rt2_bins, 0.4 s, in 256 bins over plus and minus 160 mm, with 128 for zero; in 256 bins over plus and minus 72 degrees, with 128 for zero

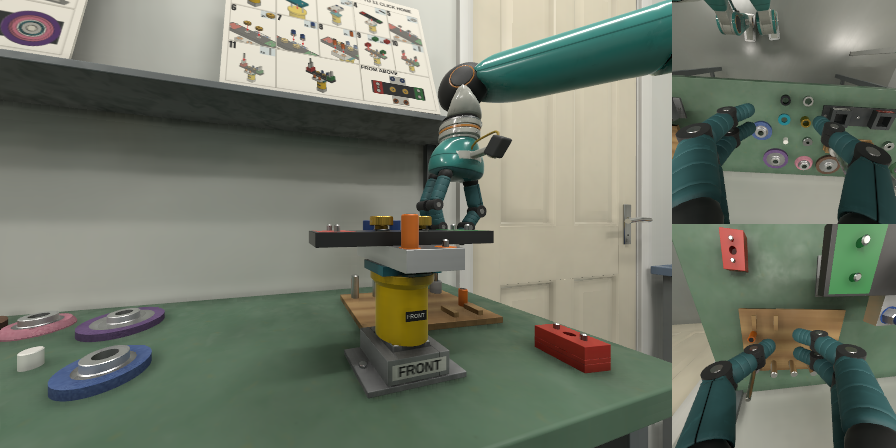R 466 -313 142, 0 9 -100, 4 99 9, 19, tips 0 -18 145, 12 17 147, -12 18 146. L 320 210 234, 0 -1 -100, 4 100 -1, 64, tips 0 41 145, 12 -40 147, -12 -40 147. Base. Head -18 0. Camera 184 -28 158, 95 -31 0, -31 -95 0

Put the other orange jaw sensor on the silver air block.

0 147 87 81 128 128 128 216 128 128 128 128 128 128 128 128 128 128 128 128 128 128 128 126 128 128 128 128 128 128 128 128 128 128 128 128 128 128
